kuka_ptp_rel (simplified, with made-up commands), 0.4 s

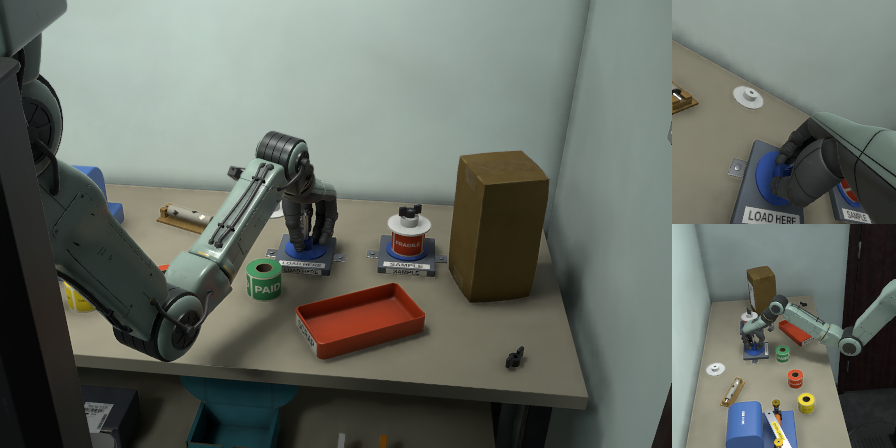R joints 30 23 95 4 -81 -6, 645 -289 933, 0 0 -100, 92 -40 0, 19, tips 20 36 148, 27 73 150, 5 75 150, -16 68 146. Torso joints 683. Base. Camera -583 -326 1668, 87 -2 -50, -1 -100 1

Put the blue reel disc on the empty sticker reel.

PTP_REL {A1 0.01, A2 0.97, A3 1.86, A4 -0.02, A5 -2.81, A6 0.20}
GRIP(32.2)
SET_thumb({thumb_x -0.1, thumb_y -8.0, thumb_z 0.2})
SET_index({index_x 0.3, index_y 10.1, index_z 0.1})
SET_middle({middle_x -0.2, middle_y 9.0, middle_z 0.1})
SET_ring({ring_x 0.0, ring_y 8.7, ring_z 0.0})
